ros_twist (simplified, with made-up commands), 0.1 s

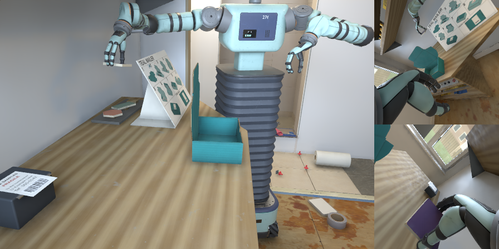R 478 -647 269, 8 -13 -99, 92 -37 12, 69, tips 13 -5 105, 17 76 105, 3 77 105. L 408 54 221, 17 0 -98, -33 94 -6, 36, tips 13 -15 105, 18 -64 105, 4 -64 105. Base. Camera 1513 -504 416, -93 10 -35, 10 99 0

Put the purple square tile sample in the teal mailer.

right_twist: {linear: {x: 0.149, y: 0.168, z: 0.030}, angular: {x: -0.16, y: -0.07, z: -0.06}}
right_gripper: {position: 0.055}
right_thumb: {thumb_x: 0.000, thumb_y: 0.000, thumb_z: 0.000}
right_index: {index_x: 0.000, index_y: 0.000, index_z: 0.000}
right_middle: {middle_x: 0.000, middle_y: 0.000, middle_z: 0.000}
left_twist: {linear: {x: 0.000, y: 0.000, z: 0.000}, angular: {x: 0.00, y: 0.00, z: 0.00}}
left_gripper: {position: 0.036}
left_thumb: {thumb_x: 0.000, thumb_y: 0.000, thumb_z: 0.000}
left_index: {index_x: 0.000, index_y: 0.000, index_z: 0.000}
left_middle: {middle_x: 0.000, middle_y: 0.000, middle_z: 0.000}
cmd_vel: {linear: {x: 0.000, y: 0.000}, angular: {z: 0.00}}
